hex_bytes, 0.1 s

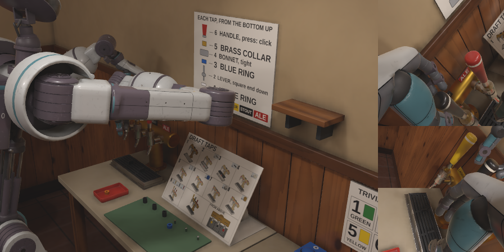R -281 665 1659, 0 100 1, 5 -1 100, 46, tips 21 25 153, 34 91 155, 9 91 155. L -235 567 1809, 0 100 1, -98 0 -19, 44, tips 22 -26 154, 34 -90 155, 9 -90 155. Camera 947, 0 37 93, 100 0 0

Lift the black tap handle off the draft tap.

7FE8008008008008009BC8008008008008008008008008008067F9861800800800B968007D87F380080F7FA8008097F3
